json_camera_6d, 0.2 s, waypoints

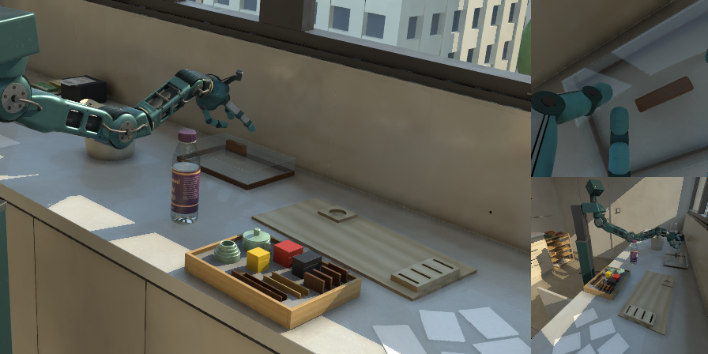R -103 -160 2308, 39 58 71, -13 80 -58, 64, tips 0 -16 153, 76 44 151, -14 8 152. Base. Camera 1663, 7 -94 -35
{"arm": {"position": [-0.103, -0.160, 2.308], "rotation": [0.912, -0.132, -0.389, -0.132, 0.802, -0.583], "gripper": 0.064, "thumb": [0.000, -0.016, 0.153], "index": [0.076, 0.044, 0.151], "middle": [-0.014, 0.008, 0.152]}, "base": [0.000, 0.000, 0.000]}

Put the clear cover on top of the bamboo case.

{"arm": {"position": [-0.113, -0.106, 2.322], "rotation": [0.910, -0.136, -0.391, -0.131, 0.801, -0.584], "gripper": 0.064, "thumb": [0.000, -0.016, 0.153], "index": [0.077, 0.044, 0.151], "middle": [-0.014, 0.008, 0.152]}, "base": [0.000, 0.000, -0.001]}
